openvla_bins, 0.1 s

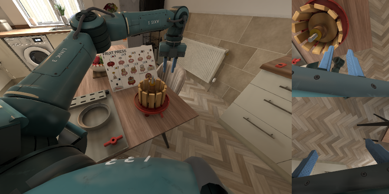R 482 137 130, -11 65 75, -79 -51 33, 110. L 116 -140 499, 0 74 68, 100 5 -6, 30. Base. Head 26 43. Camera 506, 0 -73 -68

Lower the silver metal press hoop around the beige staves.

129 132 132 131 127 133 255 128 128 128 128 128 128 70 128 128 128 128 128
